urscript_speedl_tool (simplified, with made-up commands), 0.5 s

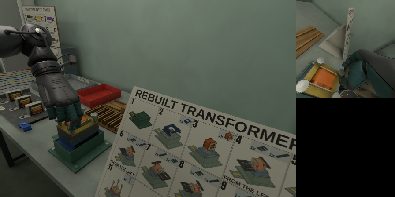R -199 254 356, 0 100 0, 76 0 -65, 30, tips 15 25 122, 24 70 123, 7 71 123, -9 31 79, -18 32 70. Base. Camera 402, 3 42 91, 100 -8 0

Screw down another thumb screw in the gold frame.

speedl(in_tool([0.020, -0.022, -0.018, -0.01, -0.01, -1.02]), a=5)
rq_move(230)
set_thumb([0.000, 0.023, 0.000])
set_index([0.000, -0.022, -0.002])
set_middle([0.001, -0.026, 0.001])
set_ring([0.000, 0.000, 0.000])
set_little([0.000, 0.000, 0.000])
set_base([0.000, 0.000, 0.000])
